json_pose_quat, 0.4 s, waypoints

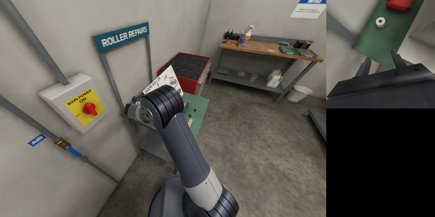R 534 426 65, 59 22 -78, 36 -93 2, 60. Base. Camera 21 164 669, 69 7 -72, 11 -99 0
{"arm": {"position": [0.534, 0.426, 0.065], "rotation": [0.053, -0.926, -0.178, -0.329], "gripper": 0.060}, "base": [0.000, 0.000, 0.000]}

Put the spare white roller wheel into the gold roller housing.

{"arm": {"position": [0.691, 0.459, 0.053], "rotation": [0.007, -0.940, -0.041, -0.337]}}
